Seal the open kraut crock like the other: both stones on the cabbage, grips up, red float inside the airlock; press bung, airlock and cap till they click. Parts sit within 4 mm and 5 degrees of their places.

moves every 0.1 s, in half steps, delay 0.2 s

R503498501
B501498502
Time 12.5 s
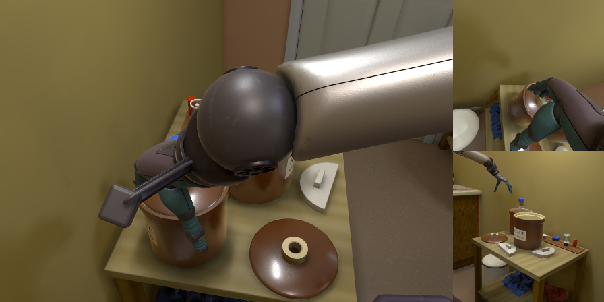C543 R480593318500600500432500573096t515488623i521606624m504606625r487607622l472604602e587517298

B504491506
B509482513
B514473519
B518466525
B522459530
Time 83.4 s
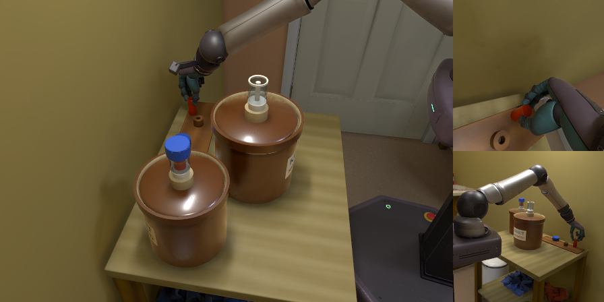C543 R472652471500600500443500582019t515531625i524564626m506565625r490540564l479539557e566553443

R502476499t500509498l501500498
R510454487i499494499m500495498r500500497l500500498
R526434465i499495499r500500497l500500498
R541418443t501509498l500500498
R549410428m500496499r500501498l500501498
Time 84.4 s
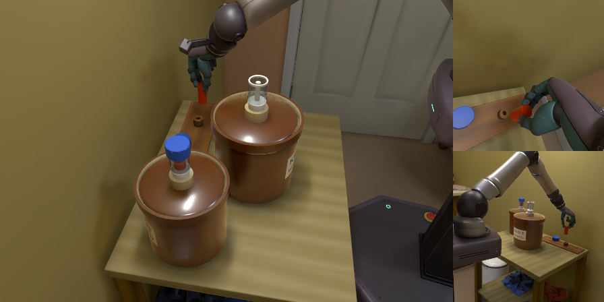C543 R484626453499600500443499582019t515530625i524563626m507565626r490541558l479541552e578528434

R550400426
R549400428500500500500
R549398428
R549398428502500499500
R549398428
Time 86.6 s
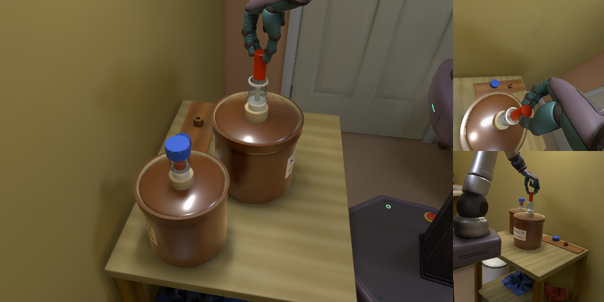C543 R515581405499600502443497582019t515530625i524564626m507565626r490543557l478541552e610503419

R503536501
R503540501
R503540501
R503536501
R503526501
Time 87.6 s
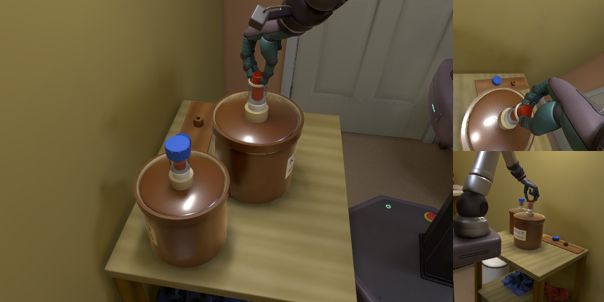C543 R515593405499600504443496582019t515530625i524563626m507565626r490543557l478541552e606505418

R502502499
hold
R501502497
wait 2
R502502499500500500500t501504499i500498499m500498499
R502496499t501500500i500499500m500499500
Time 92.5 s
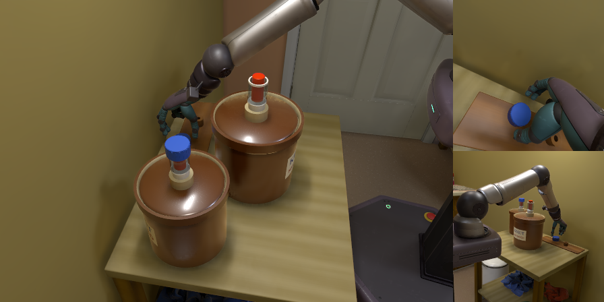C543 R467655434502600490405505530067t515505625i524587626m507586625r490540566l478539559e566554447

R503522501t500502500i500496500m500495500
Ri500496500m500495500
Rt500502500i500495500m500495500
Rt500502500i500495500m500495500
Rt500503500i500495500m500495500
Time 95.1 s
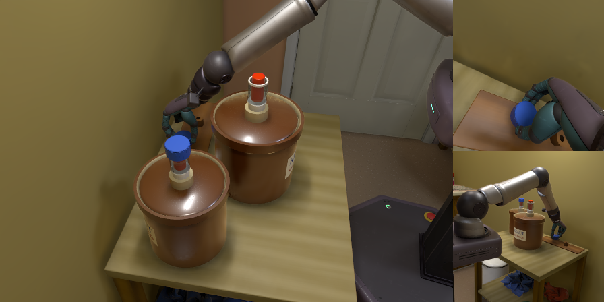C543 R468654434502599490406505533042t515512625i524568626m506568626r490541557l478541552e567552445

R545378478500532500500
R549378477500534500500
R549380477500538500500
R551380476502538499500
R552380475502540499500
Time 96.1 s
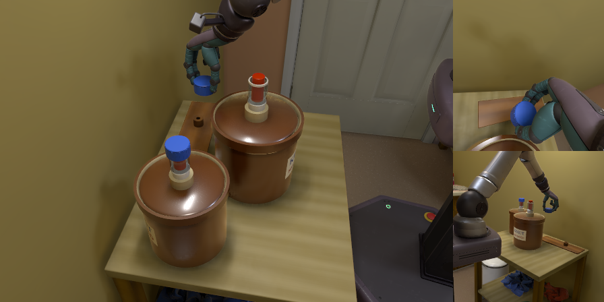C543 R487604423496599491435505576042t515512625i524568626m506568626r490542556l478542551e589516428

R582408453502538499500
R592426447499534498500
R600446443499532498500
R591470449499526498500
R577494456501520497500
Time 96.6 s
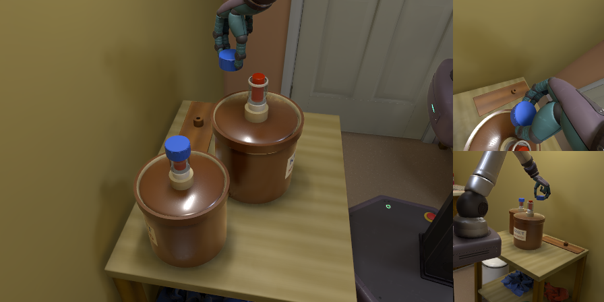C543 R504585413493599492458504591042t516512625i524568626m506568626r490542556l478542551e602507421

R549512472
R527518486
R510514498
hold
hold
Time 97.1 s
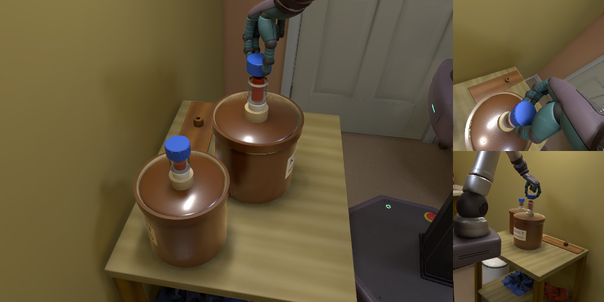C543 R514586407494600494466504594042t516512625i524568626m506568626r490542556l478542551e607504419

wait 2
R503500501
R503506501
R503510501
R503512501
R503512501
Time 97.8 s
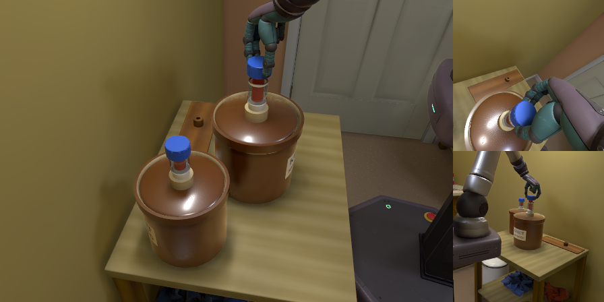C543 R514588407494600493466504594042t516512625i524568626m506568626r490542556l478542551e606505419

R503512501
R503512501t500520498i498490498m500489496r499501499
R503514501
R503514501
R503514501
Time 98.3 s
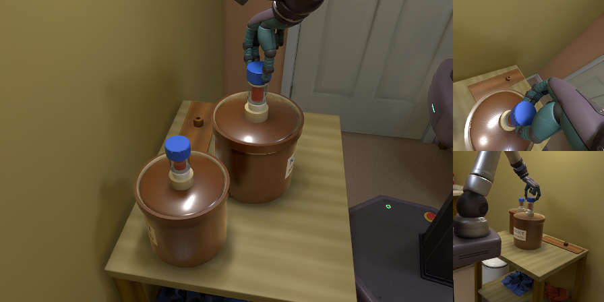C543 R514590407494600493466504594042t515512625i524568626m507568626r490543556l478542551e605505419

R503512501
R503512501
R503512501
R503498501
hold
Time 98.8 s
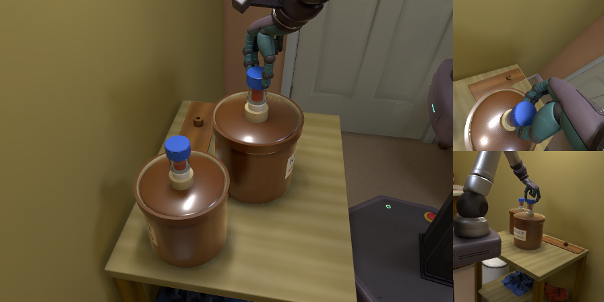C543 R514593407494600493466504594042t515511625i524568626m507568625r489543556l478542551e604506418

hold
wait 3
Rt502518498i499492498m499491497
R504494500t501508499i499496499m500496498
R504476500t500499500i500501500m500501500
R503462501t500497500i500503500m500503500
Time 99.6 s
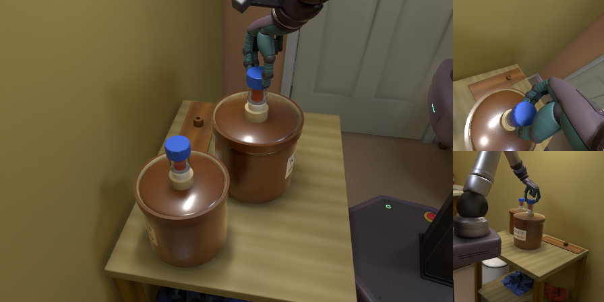C543 R514593407494600493466504594042t515511625i524568626m507568625r489543556l478542551e604506418

R503464501t499496500i500504500m500504500
Rt500494500i500514500m500513500r500499502l500499501
Rt500498500i500511500m500511500r500498506l501497503
R503496501t500504500r500499505l501497504
Rt500507500i500501500m500502500r500499503l500499504
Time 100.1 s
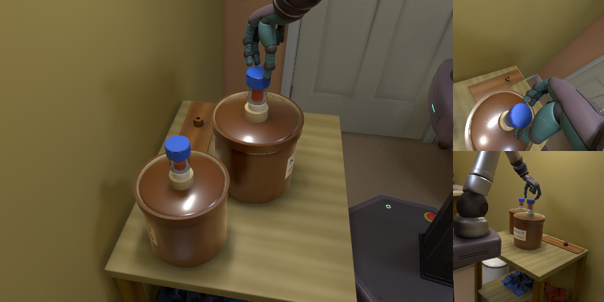C543 R514588407494600493466504594057t515505625i524577626m507577626r490542557l478542552e606505418

Rt500507500r500500502l500500503
Rt500506500i500493500m500493500r500499505l501500505
R502498499502500499500t500512500i500488500m500488500
R503498497503500497500t500511500i500487500m500488500
R503498497502500495500t500511500i500492500m500489500
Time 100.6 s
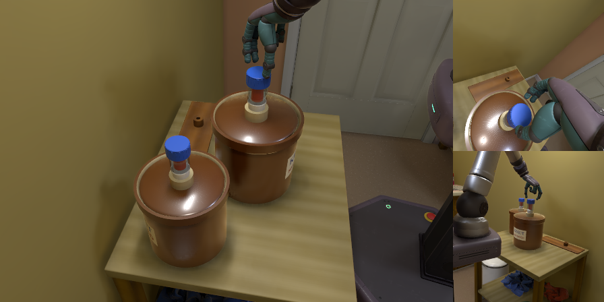C543 R514588407494600493466504594050t515513625i524578626m507578626r490540564l478539558e606505418

R503500497502500495500t500509499i500494499m500494499
R503500497502500495500t500504499
R502500495502500495500t500500499
R502498495502500495500t500503499i499496499m499497499r500500499l500500499
R503500497502500495500t500502500i500499500m500500501r501500500
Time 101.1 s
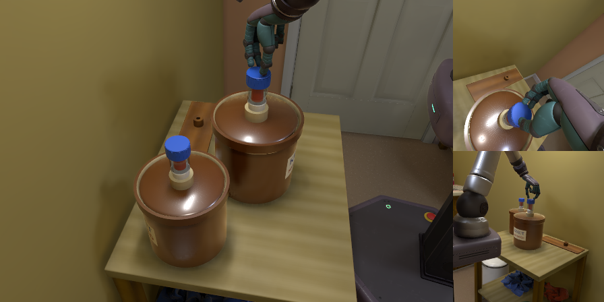C543 R515588406498600495466504594023t515527624i524565625m507565625r490540566l479539560e604506417

R504510498t500504500i499498500m500499500r500500499
R504520498t501510498i499496499m500496499r500500497l500500497
R504528498t500501500i500499500m500499500r500500501l501500500
R505536498t500505499i500498500m500497500r500500499l500500499
R505540496t499494502i501504502m500504502r500500502l500500502
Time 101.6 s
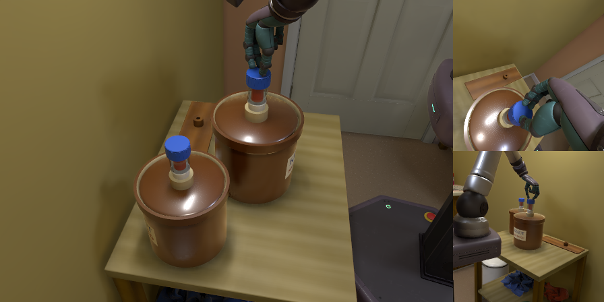C543 R514588406500600497466503594016t515531623i523562625m506563624r490540565l479539559e603507417

R505544496t499494502i501505502m500505502
R506544493t499493502i501506502
R507542495t499492502i501507502m500506503
R505532498t499491502i501507502m500507503
R507522501t498490503i501508503
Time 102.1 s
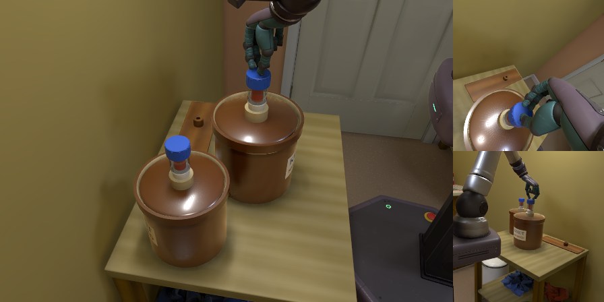C543 R514589406498600497466502594012t516534623i523561624m506561624r490540566l478539560e603507416

R507518506t498488503i502508503m500508504
R508512508t498488503i502509503
R508502509t498488502m500508503
R506492508i501510502
R506490508t499496500
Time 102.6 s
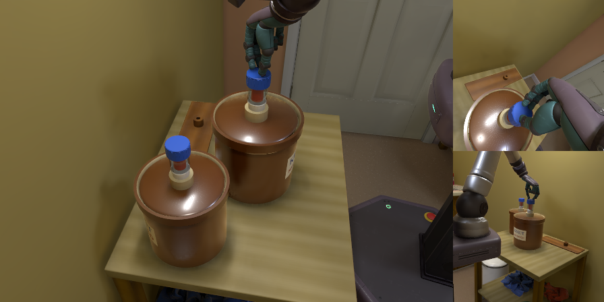C543 R515588406499600497466503594019t515529625i524562625m506563625r490540566l478539560e604506417

Rt501505499
Rt501507498i500497499m500498499
Rt501506499i499494499m500495499
Rm500495498
Rt500499500i499499499m500499499
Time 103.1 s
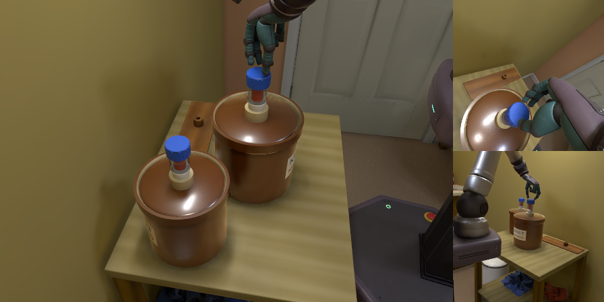C543 R515587407501600497466503594027t515527625i525569626m506569627r490540566l478539560e604506417

R503492501t500486500i500513499m500513499
R505478502t500474500i500524500m500525500
R528460505502500499500t500474500i500526500m500524500
R562442508504500500500m500517500
R592432510
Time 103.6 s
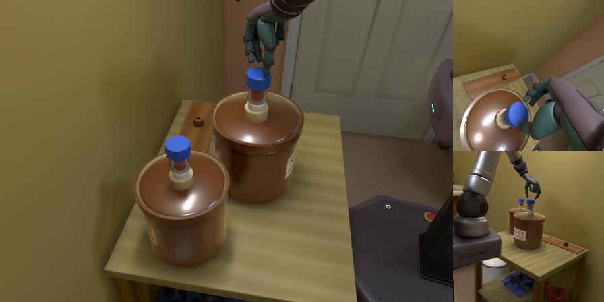C543 R515585407501600497466503594056t515512625i524583626m506583626r490540566l478539560e606505418

R603430512505500502500
R593442512
R574456509
R549472507
R526486504502500499500
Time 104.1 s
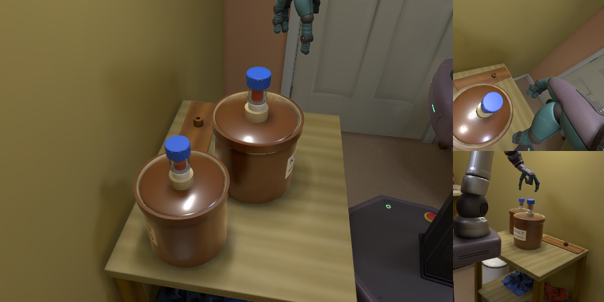C543 R533572409499600500466500594080t515499625i524594625m506594626r490540566l478539560e625498421

hold
hold
hold
R503498503
hold
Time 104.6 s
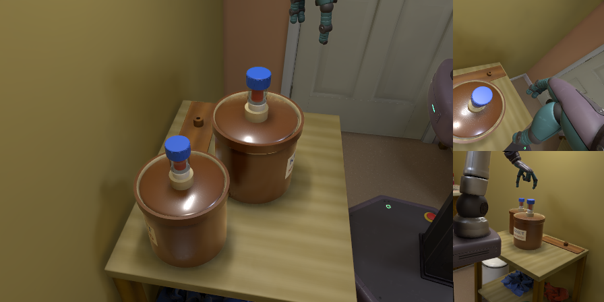C543 R537570410500600500466499594080t515499625i524594625m506594626r490540566l478539560e628497421

hold
hold
hold
hold
hold
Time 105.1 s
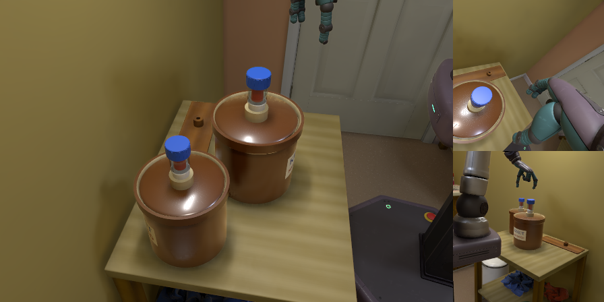C543 R538570410500600501466499594080t515499625i524594625m506594626r490540566l478539560e628497421

hold
hold
hold
hold
hold
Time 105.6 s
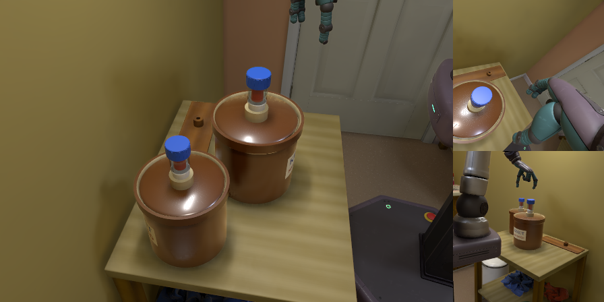C543 R538570410500600501466499594080t515499625i524594625m506594626r490540566l478539560e628497421

done
